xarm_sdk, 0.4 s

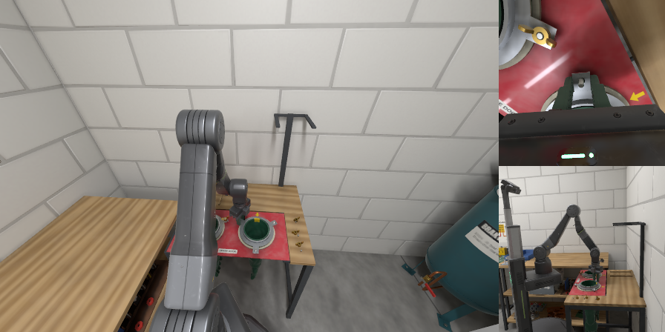R 379 -327 19, 0 0 -100, 35 -94 0, 26. Camera -96 -52 728, 68 -47 -56, -57 -82 0
arm.set_servo_cartesian([379.0, -327.2, 18.6, -179.8, -0.1, 20.7])
arm.set_gripper_position(198)

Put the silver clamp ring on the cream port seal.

arm.set_servo_cartesian([379.1, -327.0, 20.3, -179.8, 0.1, 20.8])
arm.set_gripper_position(291)
